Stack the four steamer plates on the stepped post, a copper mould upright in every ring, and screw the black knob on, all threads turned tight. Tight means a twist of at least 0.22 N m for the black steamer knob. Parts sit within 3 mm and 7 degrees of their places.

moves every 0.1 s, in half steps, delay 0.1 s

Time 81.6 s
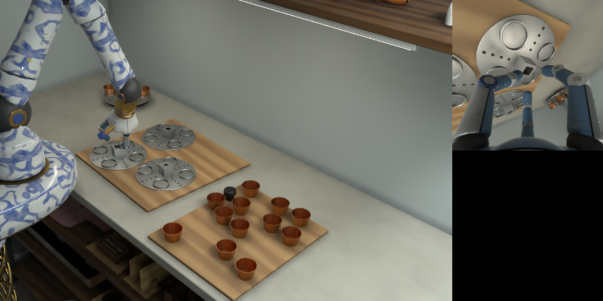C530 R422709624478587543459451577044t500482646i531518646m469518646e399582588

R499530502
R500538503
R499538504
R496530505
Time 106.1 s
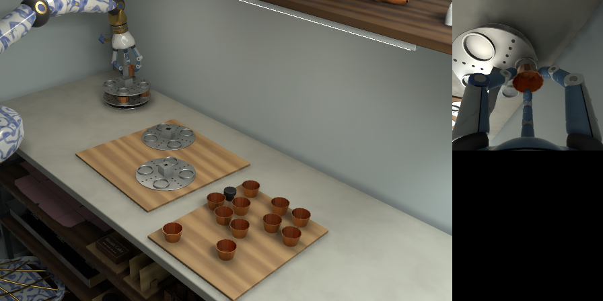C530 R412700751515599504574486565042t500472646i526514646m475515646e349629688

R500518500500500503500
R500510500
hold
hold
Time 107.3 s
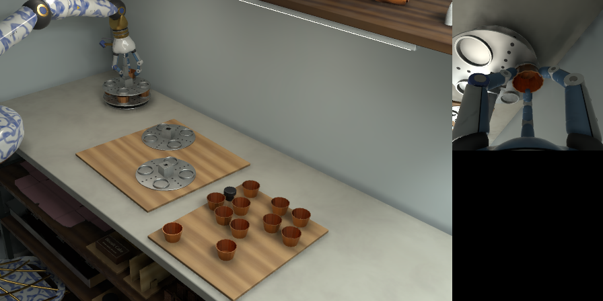C530 R412704751514599504575487565042t500472646i526514646m475515646e349631688

Rt500504499i493497498m506496498
Rt500499500i499500500m501500500
Ri501500500m499501500
Rt500499500i501501500m499501500
Rt500498500i502501500m499501500
Rt500497500i502501500m498501500
Rt500493500i505503500m495503500
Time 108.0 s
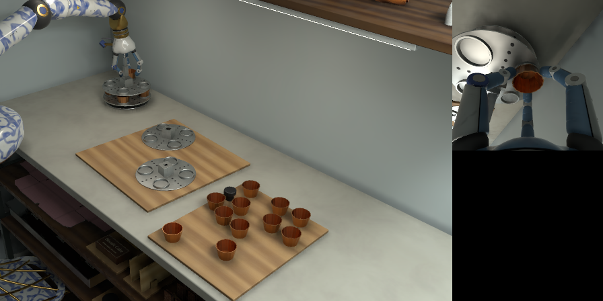C530 R411704751514599504575487565047t500469646i528516646m473516646e349631688

Rm495503500
hold
Rt500498500i502502500m498501500
R498488499m499501500
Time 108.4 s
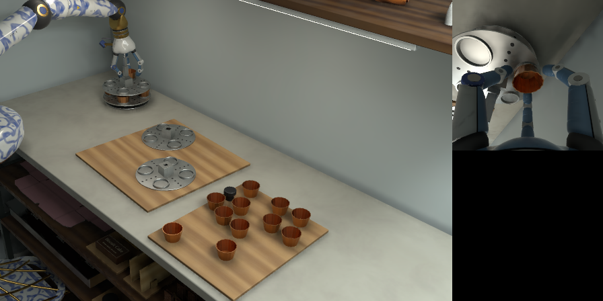C530 R411704751514599504575487565058t500463646i533518646m468518646e349631688

R493466500
R468456504500504500500e466466503
R428464507502510501500e431446509
R395474508502514501500e409430506
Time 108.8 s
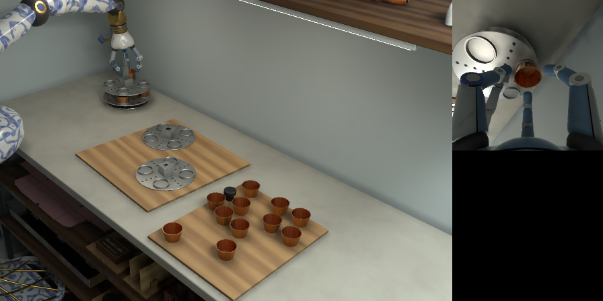C530 R409699751514599504575487565061t500462646i534519646m467519646e347628688

R386478501503516502500e406426496
R414484472503518502500
R466492431503520502500
R515500402503520502500
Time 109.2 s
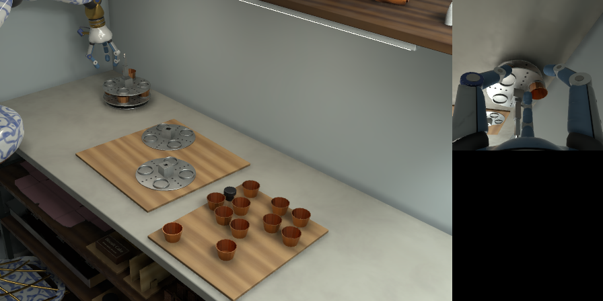C530 R390694752513599506581486557061t500462646i534519646m467519646e328612688

R545504394502518504500
R558508396500516503500
R561508399500514503500
R560508397502514501500
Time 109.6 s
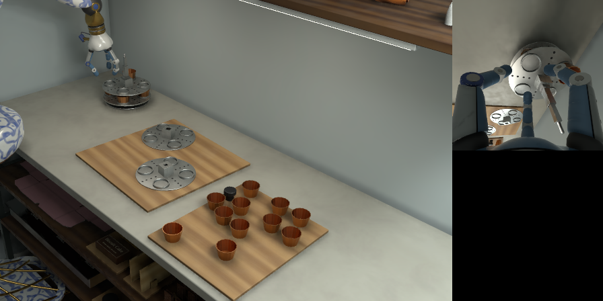C530 R395695730512599507589486544061t500462646i534519646m467519646e329601679

R560508397502514501500e531482471
R559508399502514501500e533486472
R559508399502514501500e538490471
R559508399502514501500e542490469
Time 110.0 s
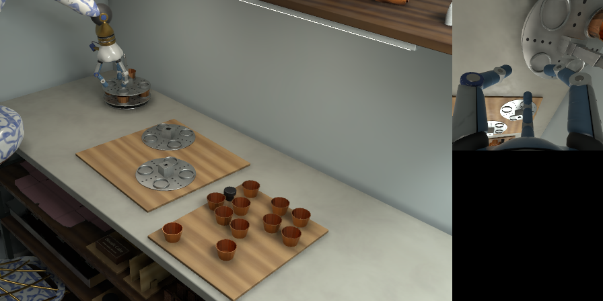C530 R407697709512599507593486534061t500462646i534519646m467519646e336596672

R560508398502514501500e545494469
R560508397503514502500e547498470
R560508397503514502500e548502468
R559508399502514501500
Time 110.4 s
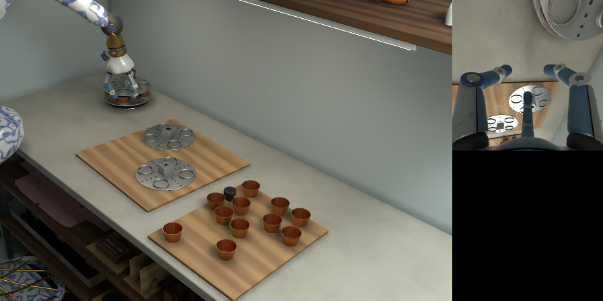C530 R420699687512599508596487525061t500462646i534519646m467519646e345595666

R557508401502514501500
R559510399502514501500
R561510396503514502500
R560508397503514502500
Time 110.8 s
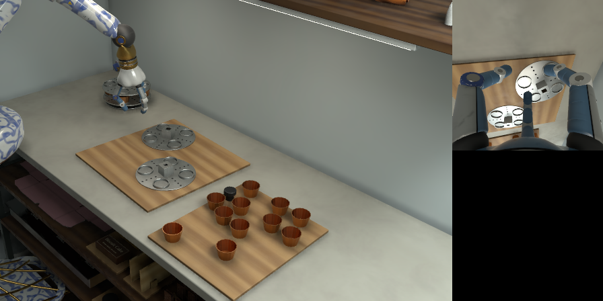C530 R432701666511599509598488515061t500462646i534519646m467519646e356596658

R559508399502514501500
R557508401503514500500
R556508402503514500500e551530460
R547508418503512500500
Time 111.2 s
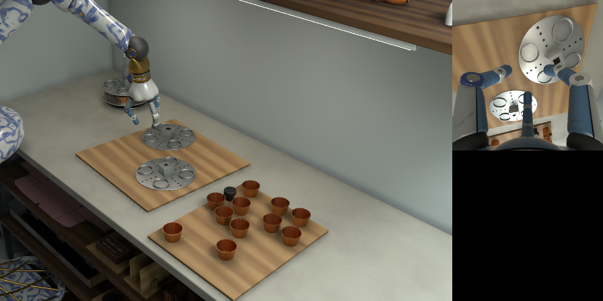C530 R444703645510599510599489505061t500462646i534519646m467519646e368601649

R535508441500508500500
R520504465500506500500
R508502486
hold
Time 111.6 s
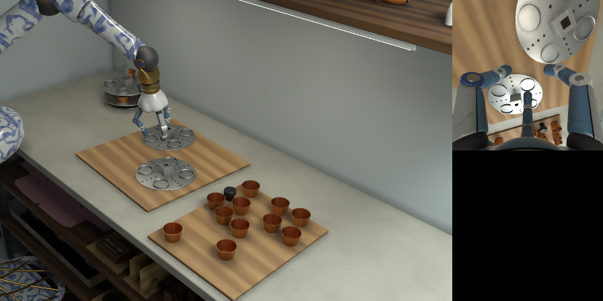C530 R452704632510599510599490498061t500462646i534519646m467519646e375606643

hold
hold
R500498500 B500498500
B500493500
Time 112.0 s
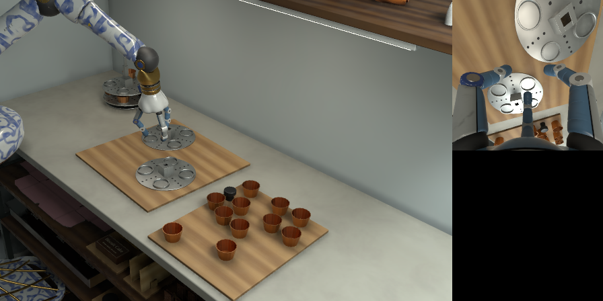C530 R452704631511599510599490497061t500462646i534519646m467519646e375606643

B500484500
B499475500
B499466500
B499459500
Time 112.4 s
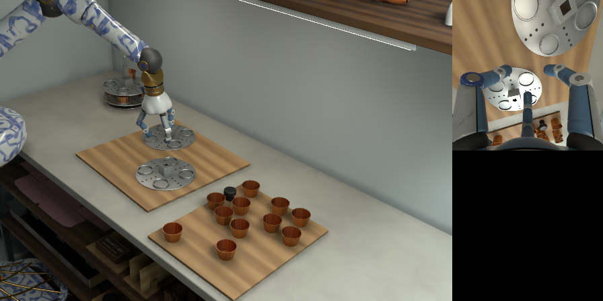C530 R456704627511599510599489497061t500462646i534519646m467519646e379606639

B500454499
B499450499
B499447500
B499446500
